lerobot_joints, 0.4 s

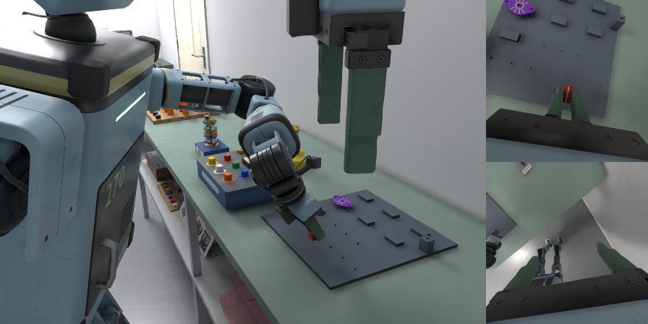R joints -1 139 35 99 137 -91 32, 398 -312 441, 0 0 -100, 0 -100 0, 110. L joints 92 30 -100 117 -135 93 116, 451 136 64, 45 21 -87, 43 -90 1, 15. Torso joints 486. Base. Camera 325 -639 547, -3 93 -37, 100 2 -4
{"right_j1.pos": -1.2, "right_j2.pos": 138.9, "right_j3.pos": 35.0, "right_j4.pos": 99.1, "right_j5.pos": 137.3, "right_j6.pos": -91.0, "right_j7.pos": 32.0, "right_grip.pos": 100, "left_j1.pos": 92.0, "left_j2.pos": 30.1, "left_j3.pos": -100.1, "left_j4.pos": 116.8, "left_j5.pos": -135.0, "left_j6.pos": 93.3, "left_j7.pos": 116.4, "left_grip.pos": 14, "t1.pos": 485.8, "forward.pos": 0.0, "left.pos": 0.0, "turn_left.pos": 0.0}

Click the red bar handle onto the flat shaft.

{"right_j1.pos": -1.1, "right_j2.pos": 138.9, "right_j3.pos": 35.0, "right_j4.pos": 99.2, "right_j5.pos": 137.3, "right_j6.pos": -91.0, "right_j7.pos": 32.1, "right_grip.pos": 100, "left_j1.pos": 93.1, "left_j2.pos": 30.5, "left_j3.pos": -99.0, "left_j4.pos": 117.9, "left_j5.pos": -133.5, "left_j6.pos": 94.4, "left_j7.pos": 116.0, "left_grip.pos": 7, "t1.pos": 485.8, "forward.pos": -0.1, "left.pos": 0.0, "turn_left.pos": 0.0}
